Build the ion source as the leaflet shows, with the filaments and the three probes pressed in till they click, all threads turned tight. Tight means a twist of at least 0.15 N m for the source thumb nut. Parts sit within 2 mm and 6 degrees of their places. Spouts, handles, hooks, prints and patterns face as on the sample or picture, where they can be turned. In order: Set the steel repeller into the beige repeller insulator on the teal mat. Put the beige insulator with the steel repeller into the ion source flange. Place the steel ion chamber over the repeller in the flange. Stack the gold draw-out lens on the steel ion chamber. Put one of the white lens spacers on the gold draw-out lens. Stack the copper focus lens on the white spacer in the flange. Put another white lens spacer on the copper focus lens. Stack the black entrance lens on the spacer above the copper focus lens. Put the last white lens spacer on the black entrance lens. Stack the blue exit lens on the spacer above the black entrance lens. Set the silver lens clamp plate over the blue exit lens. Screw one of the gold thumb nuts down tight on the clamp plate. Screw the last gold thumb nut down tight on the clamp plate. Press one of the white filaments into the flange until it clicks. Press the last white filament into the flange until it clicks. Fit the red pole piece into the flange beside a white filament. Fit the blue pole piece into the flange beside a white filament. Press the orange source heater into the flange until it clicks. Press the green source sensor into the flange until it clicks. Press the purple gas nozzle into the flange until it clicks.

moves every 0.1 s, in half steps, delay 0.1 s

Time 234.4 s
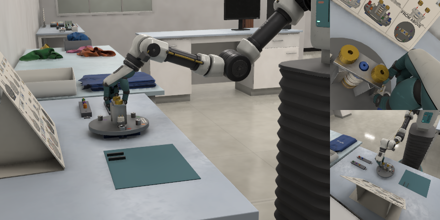C514 R459585592500600496403499477013t515528625i515567626m507545563r490543556l478542551e558556614

Rm499499507r500499506l501497504
Rm500500502r500499505l501498505
Rm500500502r500499504
R502494499m500500502l500501503
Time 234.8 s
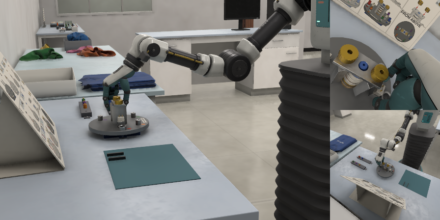C514 R459585592500600496403499477017t515524625i515570626m506543571r490541563l479539556e558556614

R502488499r500500502l500500502
R502474499m500500502
R504456500m500500502
R504446500
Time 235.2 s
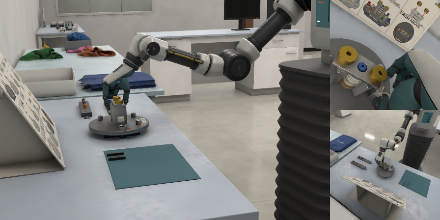C514 R458584592500600496403499477017t515524625i515570626m506543573r490540566l479539559e558555614

R504446500
R502458499
R502476499
R502490499
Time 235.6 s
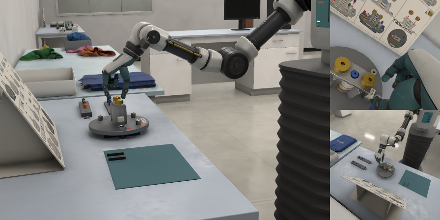C514 R459575592500600496403499477017t515524625i515570626m506543574r490540566l479539559e556553614

hold
hold
Ri500501500
Rt499492501i499510501
Rt499479501i499523501
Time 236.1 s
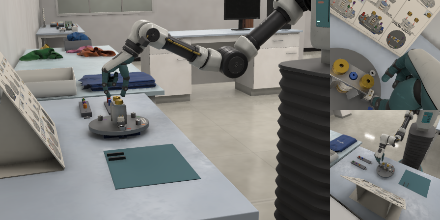C514 R459574592500600496403499477018t515524625i515571626m506543574r490540566l479539559e556553614

Rt500469499i500529499
Rt501473497i501524496
Rt501484497
Rt500493498
